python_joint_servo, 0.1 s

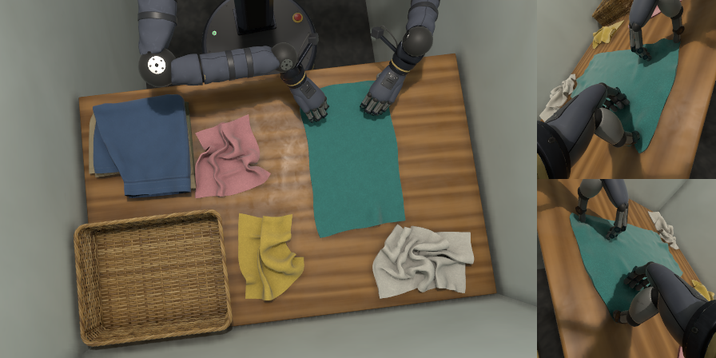R joints 75 17 -98 106 38 -62 65, 474 82 19, 3 2 -100, 80 61 4, 57, tips 15 9 124, 21 81 125, 4 81 125, -13 82 121, -28 84 109. L joints 15 51 -16 112 65 -68 -16, 490 263 19, 3 -3 -100, -73 68 -4, 57, tips 15 -9 124, 21 -81 125, 4 -82 125, -13 -82 121, -27 -85 110. Torso joints 640. Base. Camera 784 -112 1169, -9 2 -100, 19 98 0
right.servo_j([1.313, 0.302, -1.706, 1.849, 0.662, -1.078, 1.129])
right.gripper.move(0.057)
right.move_thumb(0.015, 0.009, 0.124)
right.move_index(0.021, 0.081, 0.125)
right.move_middle(0.004, 0.081, 0.125)
right.move_ring(-0.013, 0.082, 0.121)
right.move_little(-0.028, 0.084, 0.109)
left.servo_j([0.263, 0.886, -0.285, 1.952, 1.138, -1.179, -0.271])
left.gripper.move(0.057)
left.move_thumb(0.015, -0.009, 0.124)
left.move_index(0.021, -0.081, 0.125)
left.move_middle(0.004, -0.082, 0.125)
left.move_ring(-0.013, -0.082, 0.121)
left.move_little(-0.027, -0.085, 0.110)
torso.move(0.640)
base.move(0.000, 0.000, 0.000)

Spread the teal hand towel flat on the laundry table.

right.servo_j([1.336, 0.299, -1.715, 1.857, 0.674, -1.084, 1.149])
right.gripper.move(0.058)
right.move_thumb(0.014, 0.009, 0.123)
right.move_index(0.021, 0.082, 0.125)
right.move_middle(0.004, 0.082, 0.125)
left.servo_j([0.269, 0.890, -0.280, 1.962, 1.137, -1.189, -0.253])
left.gripper.move(0.058)
left.move_thumb(0.016, -0.009, 0.124)
left.move_index(0.021, -0.082, 0.125)
base.move(0.000, 0.000, -0.001)
